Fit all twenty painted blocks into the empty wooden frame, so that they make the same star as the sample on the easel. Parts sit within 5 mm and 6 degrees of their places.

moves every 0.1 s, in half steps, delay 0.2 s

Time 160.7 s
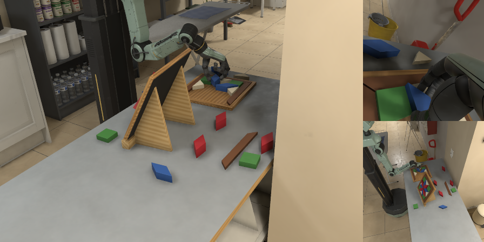C529 R533676666501600500596499526036t519528649i530584650m508584649r487551567e446654706

hold
R500500500502502501500
hold
hold
Rt501507499i500496500m500497500
Rt500502500i500499500m500499500
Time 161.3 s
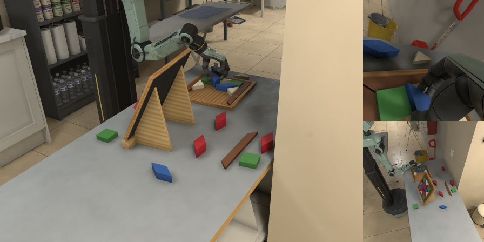C529 R533676666501600501597499526036t519528649i530584650m508584649r487551567e446654706

Rt500499500i500501500m500501500
hold
Rt500499500i500501500
Ri500501500m500501500
Rt501497500i500503500m500503500
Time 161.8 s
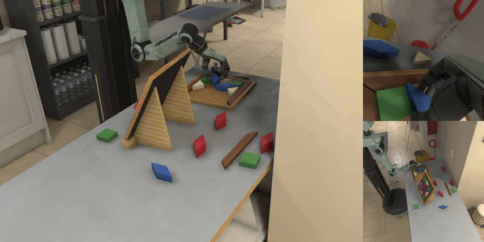C529 R533676666501600501597499526039t519527649i530585650m508585649r487551567e446654706

Rt501495500i500505500m500505500r500499503
Ri500504500m500504500r500497507
Rr500497508
Rt500499500r500498507
Rr500500505
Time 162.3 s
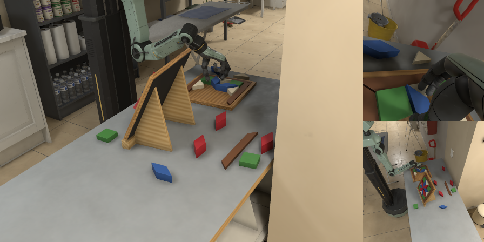C529 R533676666501600501597499526049t520522649i530590650m508590649r487549572e446654706

Rr500500504
hold
hold
R500478487500506500500t500497500i500503500m500503500
R500460469501514498500t500495500i500505500m500505500
